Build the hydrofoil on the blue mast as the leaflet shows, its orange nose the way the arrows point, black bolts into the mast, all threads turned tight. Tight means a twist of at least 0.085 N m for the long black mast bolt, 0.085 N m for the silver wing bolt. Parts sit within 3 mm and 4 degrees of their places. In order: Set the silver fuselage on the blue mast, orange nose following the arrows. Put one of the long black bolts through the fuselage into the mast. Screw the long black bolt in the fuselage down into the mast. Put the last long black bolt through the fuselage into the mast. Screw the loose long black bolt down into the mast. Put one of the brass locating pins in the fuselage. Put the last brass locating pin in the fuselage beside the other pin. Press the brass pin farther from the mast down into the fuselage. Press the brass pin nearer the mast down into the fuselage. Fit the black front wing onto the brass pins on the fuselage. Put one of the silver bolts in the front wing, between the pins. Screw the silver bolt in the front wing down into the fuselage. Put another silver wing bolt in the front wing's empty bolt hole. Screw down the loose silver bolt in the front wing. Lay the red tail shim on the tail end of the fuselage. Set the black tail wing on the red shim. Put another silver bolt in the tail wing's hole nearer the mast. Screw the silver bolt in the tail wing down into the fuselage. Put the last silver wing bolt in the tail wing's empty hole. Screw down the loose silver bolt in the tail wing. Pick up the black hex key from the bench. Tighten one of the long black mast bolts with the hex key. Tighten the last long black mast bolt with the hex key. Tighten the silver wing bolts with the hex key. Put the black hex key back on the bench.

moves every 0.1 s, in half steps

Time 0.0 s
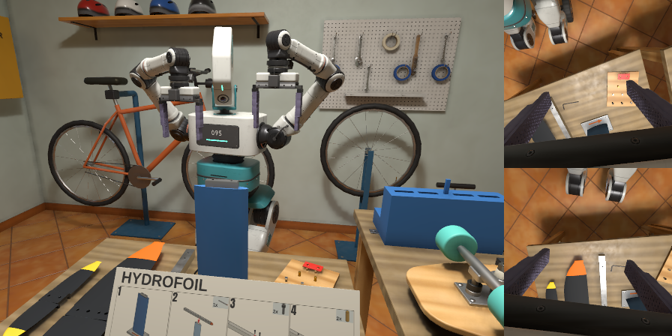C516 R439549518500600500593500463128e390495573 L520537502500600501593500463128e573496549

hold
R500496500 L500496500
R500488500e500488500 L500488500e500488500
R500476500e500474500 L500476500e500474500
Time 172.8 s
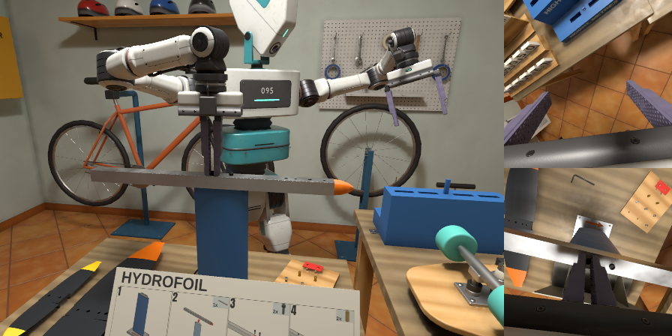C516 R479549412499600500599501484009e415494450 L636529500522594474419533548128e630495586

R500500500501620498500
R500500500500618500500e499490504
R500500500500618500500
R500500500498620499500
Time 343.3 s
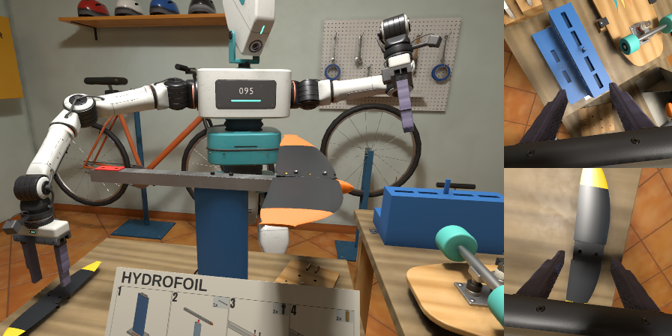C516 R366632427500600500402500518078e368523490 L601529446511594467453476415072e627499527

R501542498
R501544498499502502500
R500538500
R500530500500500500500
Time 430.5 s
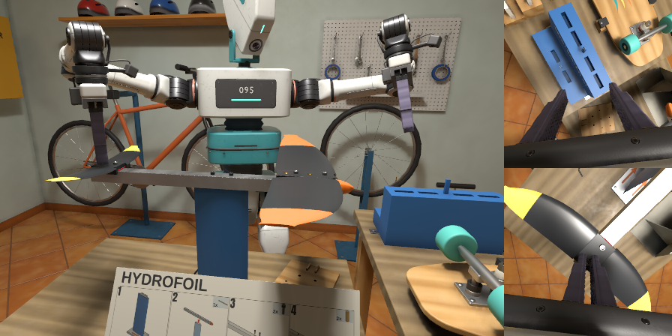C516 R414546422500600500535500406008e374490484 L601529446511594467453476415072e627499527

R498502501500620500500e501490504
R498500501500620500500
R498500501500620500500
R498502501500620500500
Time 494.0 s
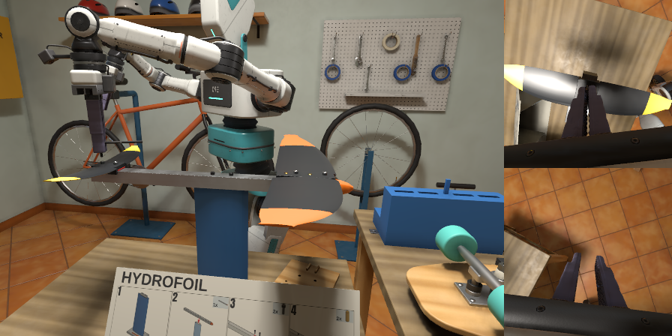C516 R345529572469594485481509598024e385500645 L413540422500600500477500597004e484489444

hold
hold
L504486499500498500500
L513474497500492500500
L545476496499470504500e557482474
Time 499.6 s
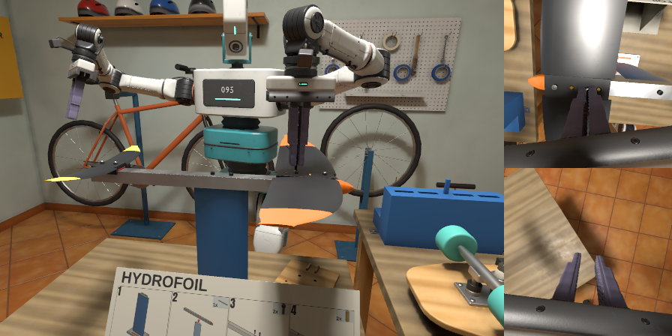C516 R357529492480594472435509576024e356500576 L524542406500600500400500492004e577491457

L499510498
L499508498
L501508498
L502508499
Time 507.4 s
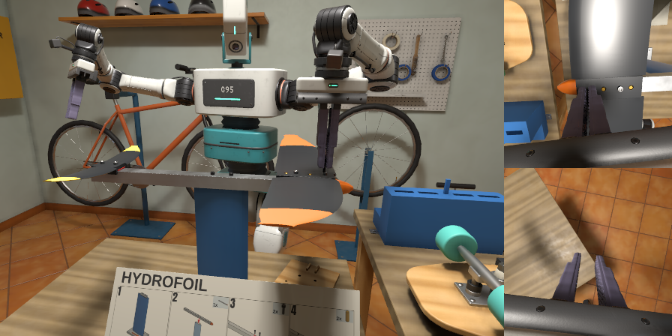C516 R357529492480594472435509576024e356500576 L538542403499600500400499509004e584494460

L502512501501540498500
L502512501502540499500
L502512501502540499500
L502512501502540499500
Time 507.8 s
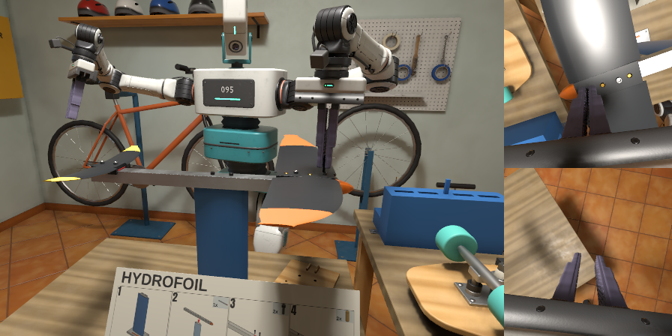C516 R357529492480594472435509576024e356500576 L538542403500600499407500538004e584494460

L504512501501536498500
L504512501501522498500
L504512501502508499500
hold
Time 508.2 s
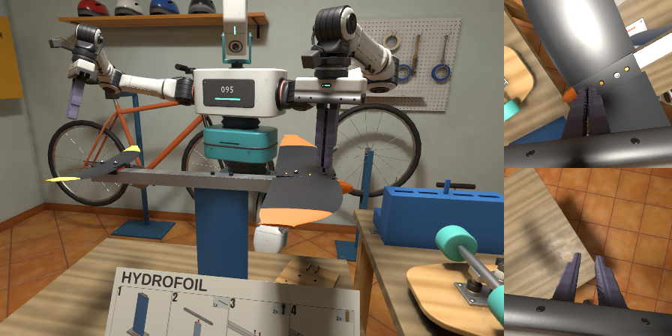C516 R357529492480594472435509576024e356500576 L538542403499600500413500550004e584494460

hold
L508510500
L512510501
L512508501
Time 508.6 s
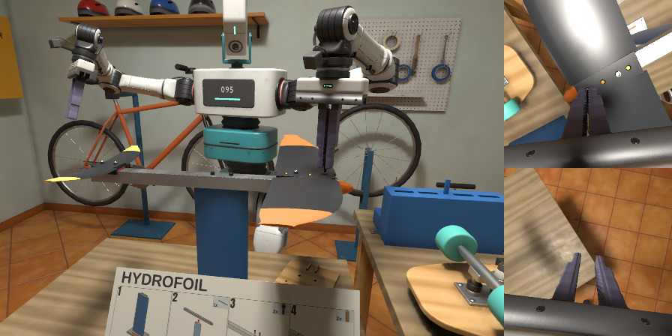C516 R357529492480594472435509576024e356500576 L539542403499600500413499550004e585494460

L505508504
L505508505501500498500
L502508507
L500508506
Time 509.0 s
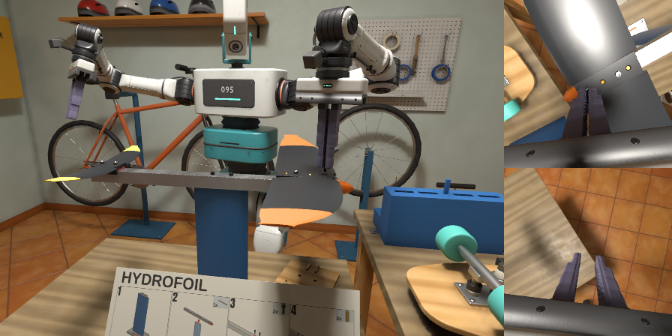C516 R357529492480594472435509576024e356500576 L539542403499600498413500550004e585495461

L498508506
L497508503
L496506501
L496506499
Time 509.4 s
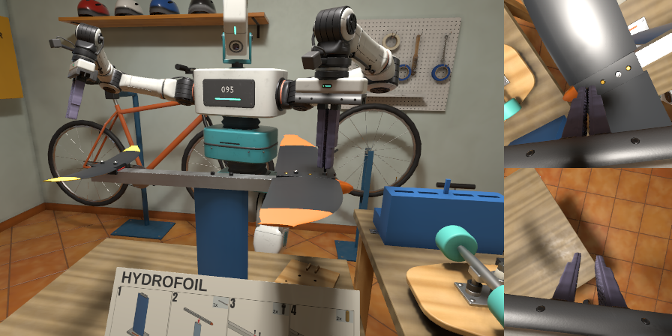C516 R358529492480594472435509576024e356500576 L539542403500600499413501550004e584494460

L497506497
L499506496
L501506496
L504506495
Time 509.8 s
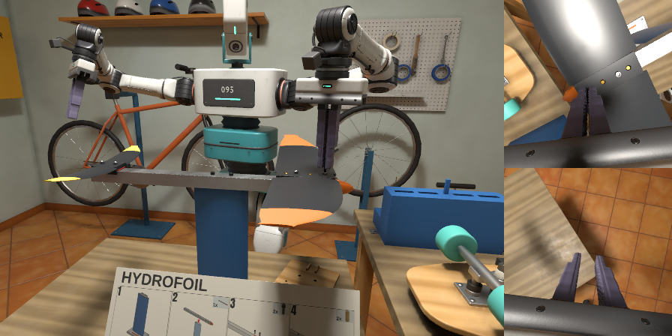C516 R357529492480594472435509576024e356500576 L539542403500600500414500550004e584494460

L505506495
L507506498
L506508500498502499500
L504508501501516498500e501494502
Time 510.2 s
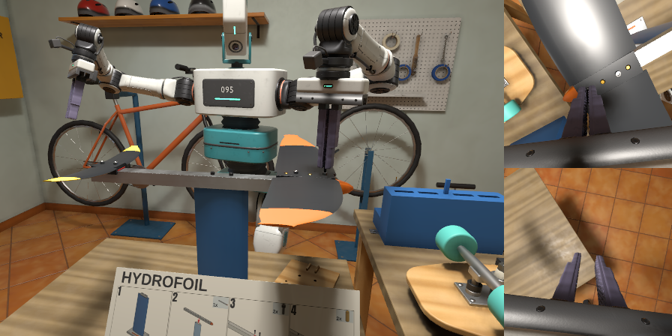C516 R357529492480594472435509576024e356500576 L539542403499600500415499552004e585495460

L502510501501530498500
L502510501501538498500
L502510501501540498500
L502510501502540499500
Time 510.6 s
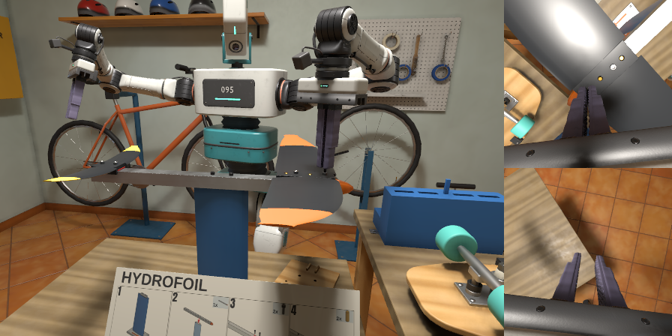C516 R357529492480594472435509576024e356500576 L538542403500600499432500573004e585494460

L502510501502540499500
L502510501502540499500
L502510501500540500500
L502510501500540500500
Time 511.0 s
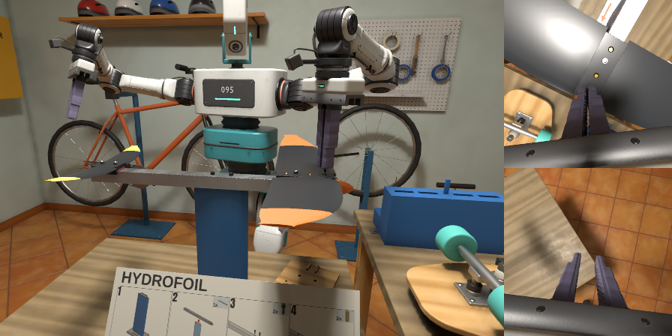C516 R357529492480594472435509576024e356500576 L538543404499600499456500590004e585494460

L502508501502536499500
L502504501502522499500
hold
L502504501500502500500
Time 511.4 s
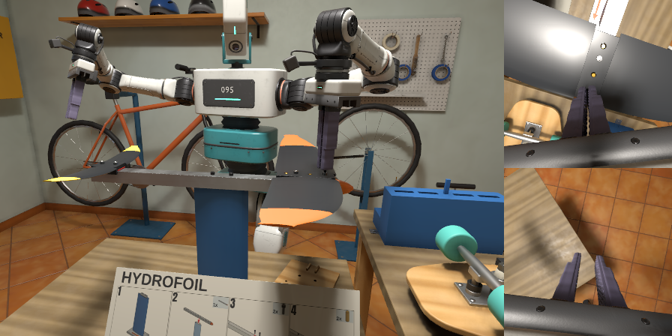C516 R357529492480594472435509576024e356500576 L538543404500600500469500595004e585495460

hold
L502504501500504500500
L500504500500514500500
L498504499501524498500
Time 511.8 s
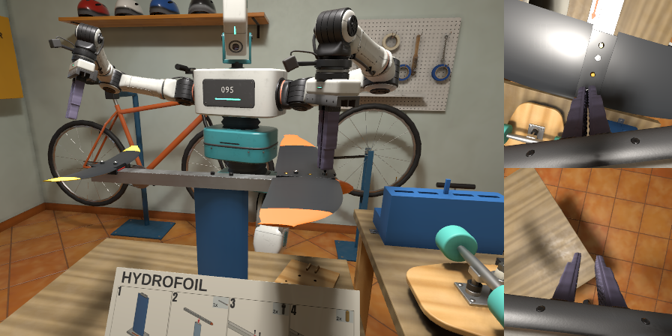C516 R357529492480594472435509576024e356500576 L538543404500600500475500597004e585495460

L498504499501530498500
L498504499500532500500
L500504500501534502500
L500504500502532501500
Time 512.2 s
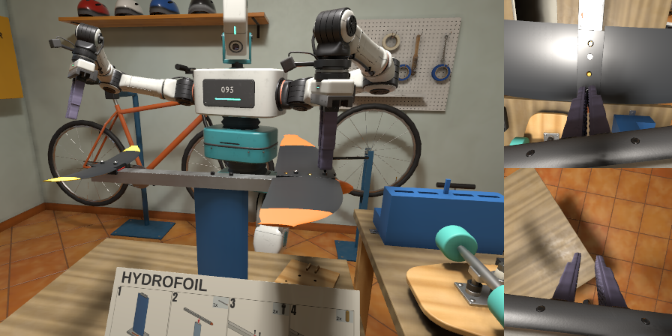C516 R357529492480594472435509576024e356500576 L538543404500600500497500600005e585495460

L498504499500520500500
hold
hold
L498504499502516501500
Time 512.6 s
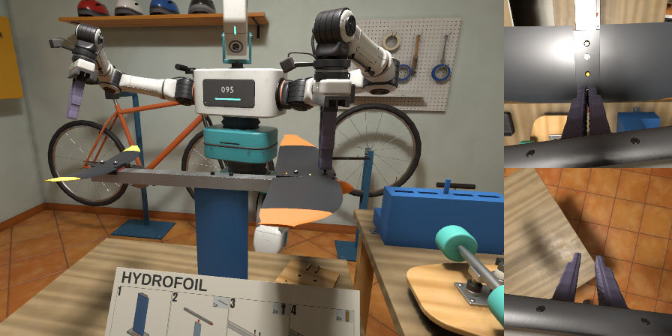C516 R357529492480594472435509576024e356500576 L538543404501600499503500600005e585495460

L498504499502526501500
L498504499501530502500
L498504499501530502500
L498504499502520501500
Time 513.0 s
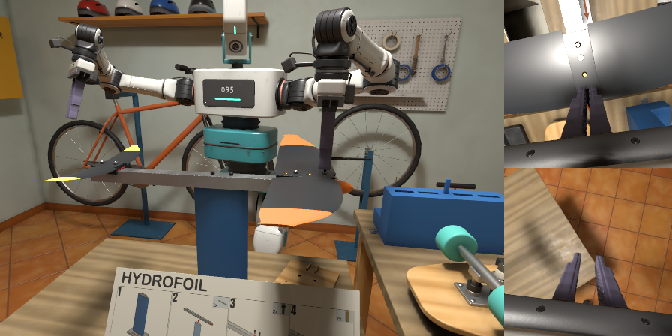C516 R357529492480594472435509576024e356500576 L538543404500600500522500597006e585496460

hold
L501504498500504500500
hold
hold
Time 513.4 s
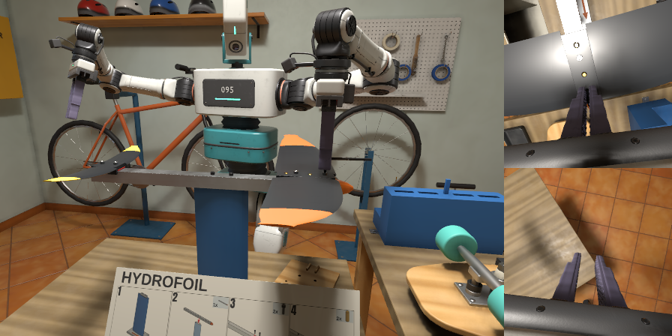C516 R357529492480594472435509576024e356500576 L538543404500600500523500597006e585496460

L498502499502478501500e499492502
L498500499502456501500
L498494499500464500500
L500488500500482500500
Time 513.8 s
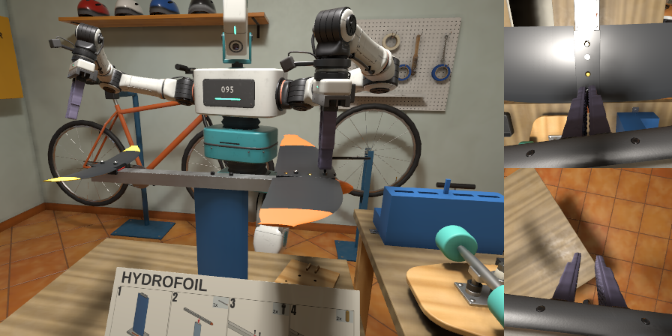C516 R357529492480594472435509576024e356500576 L538542404500600500501500600005e584494460

L500482500
L500482500499502502500
L500490500
hold
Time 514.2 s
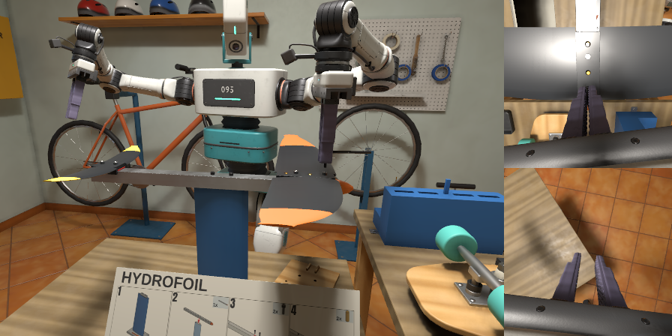C516 R357529492480594472435509576024e356500576 L538540404499600500501500600004e584493460

L500500500
hold
R505500497501498498505 L500498500
R535500487500494492500 L500486500
R569498476500488484500 L493472504499502502500
R600496463501482475500 L472464519498516508500
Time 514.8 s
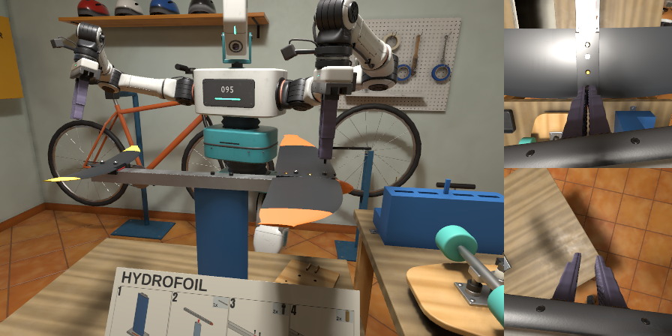C516 R365529489488595472432513572025e356499573 L538537404499600500501500600004e583492460

R620496457500478469500 L446464537496532515500
R629496453499476466500 L422486555494546523500
R629494453497474466500e506494450 L404512569492556529500
R629492453495474467500e508496450 L400524576491560531500
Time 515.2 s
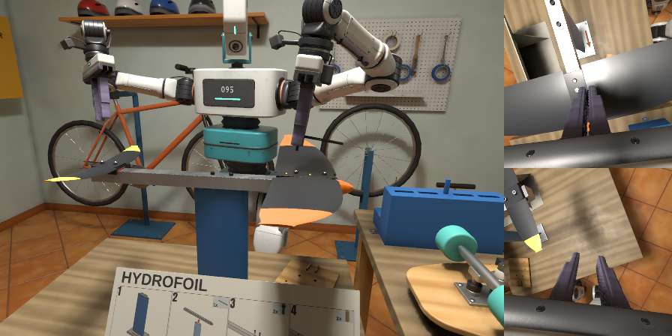C516 R392528480515595472425530560029e357498561 L522534415483599497532508594004e587494462

R629492453493476467500e510500449 L401522578490560528500
R629492453491478466500 L403514581491562526500e511514505
R627490453489478466500 L404506585493564525500
R623488453488478468500 L405494588494564523500
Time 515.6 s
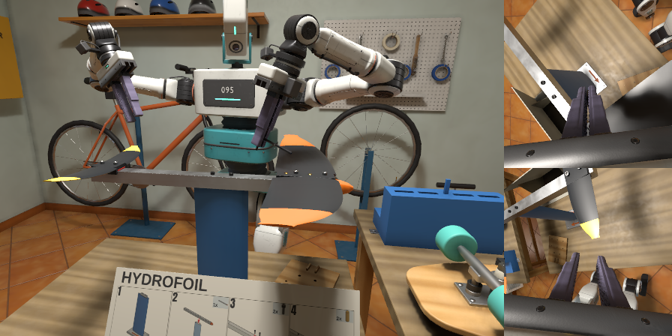C516 R420526470542586471426551544029e359499550 L501536432464593503568524569004e589497462

R616490456488480470500 L407488588492562523500
R600492462489484472500 L407484588491562525500
R576492472489488478500 L407486588488562528500e470502481
R549494480492492485500 L407492588485558531500
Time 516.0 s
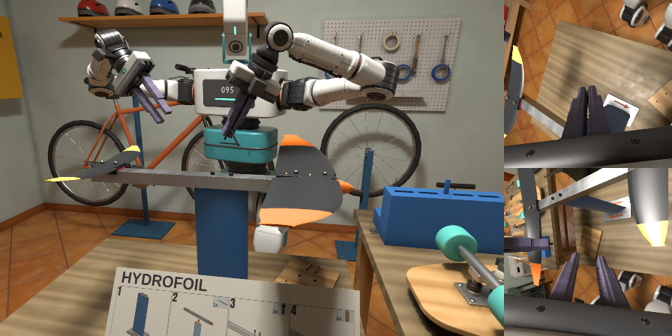C516 R442524462562574472433568531029e363503539 L481534451452587515586542530004e583498458

R528496489496496493500 L407496586481556532500
L408496582478552533500
L414498576478548533500
L430498564482538528500e466516482
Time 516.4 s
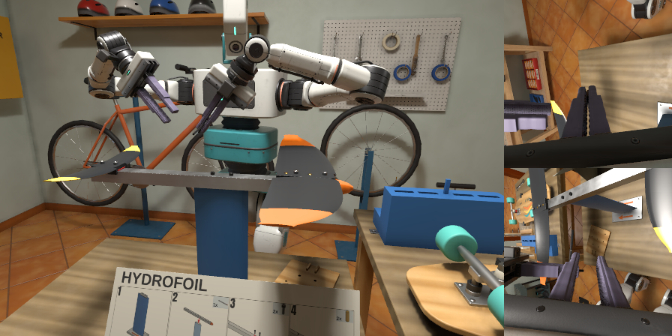C516 R445523460565571472435570528029e364504537 L462533469440577524577563489004e574502453

L447496548487528523500e472508488
L467498530492518514500
L483500516495510509500
L492498506497504503500
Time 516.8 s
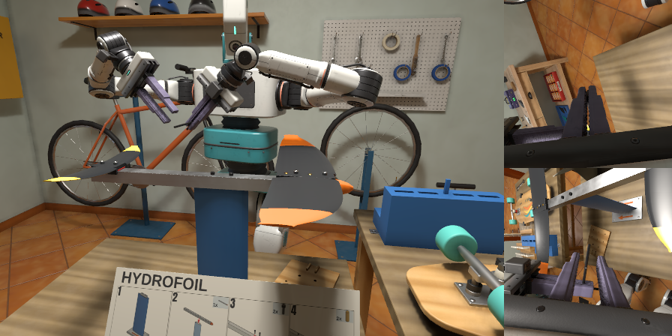C516 R445524460565571472435570528029e364504537 L454532477435571528566570473004e570503451

hold
R500500500 L500500500500500500500
hold
R502502499
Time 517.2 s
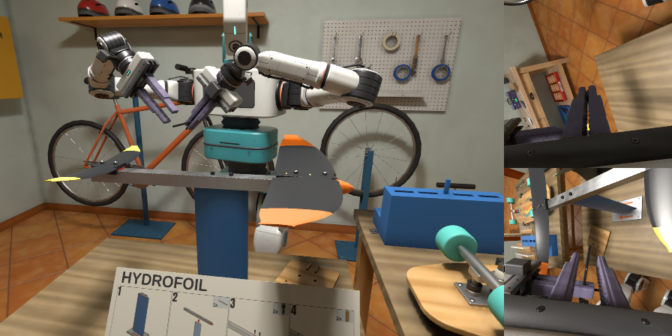C516 R445524460564571472435570528029e364504537 L453532477435571528565571472004e570503451

R507508498
R512514495501498498500
R517520492
R520522489499500498500
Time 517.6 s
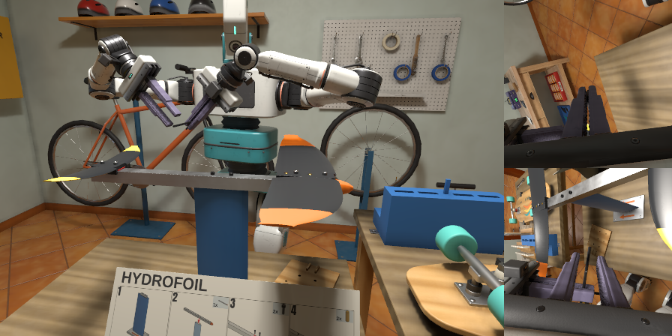C516 R448526459565571473435571528029e364505536 L453532477435571528565570472004e570503451

R517518492
R509510496
R504504499
hold
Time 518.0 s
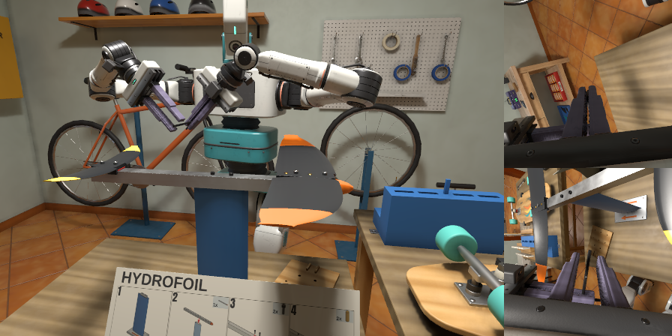C516 R450529458566570472436571528029e365506535 L453532477435571528565570472004e570503451

R500502500
R500500500500500500471
R500500500
hold
hold
